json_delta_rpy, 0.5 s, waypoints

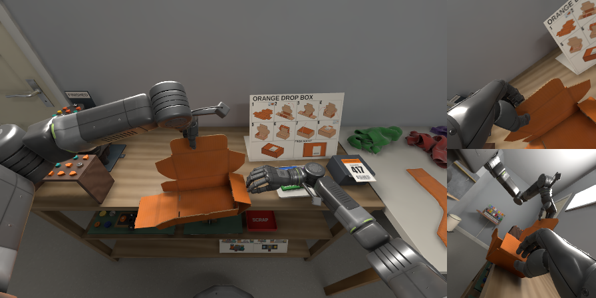R 441 -104 870, -6 76 -64, -5 64 77, 12, tips 15 34 125, 21 61 125, 4 60 126, -12 61 121, -27 63 109. L 503 95 1048, 4 1 -100, -100 -7 -4, 16, tips 15 -28 125, 21 -58 126, 4 -60 126, -12 -62 122, -28 -90 109. Base. Head 0 42. Camera 89 0 1408, 72 0 -69, 0 -100 0

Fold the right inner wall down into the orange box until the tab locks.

{"right": {"position": {"x": 0.2, "y": 0.3, "z": 0.1}, "thumb": {"thumb_x": 0.2, "thumb_y": -0.1, "thumb_z": 0.0}, "index": {"index_x": 0.0, "index_y": 0.1, "index_z": 0.0}, "middle": {"middle_x": 0.0, "middle_y": 0.1, "middle_z": 0.0}, "ring": {"ring_x": 0.0, "ring_y": 0.1, "ring_z": 0.0}, "little": {"little_x": -0.1, "little_y": 0.0, "little_z": 0.0}}, "left": {"position": {"x": 4.8, "y": 0.2, "z": 1.0}, "rotation": {"roll": 0.1, "pitch": -0.1, "yaw": -0.2}, "grip": 0.00, "thumb": {"thumb_x": -0.4, "thumb_y": -9.4, "thumb_z": -0.5}, "index": {"index_x": 0.0, "index_y": 7.7, "index_z": 0.1}, "middle": {"middle_x": 0.1, "middle_y": 8.9, "middle_z": 0.1}, "ring": {"ring_x": 0.0, "ring_y": 10.7, "ring_z": 0.1}, "little": {"little_x": 0.1, "little_y": -0.1, "little_z": 0.1}}, "base": {"forward": 0.1, "left": -0.2, "turn_left": 0.0}}
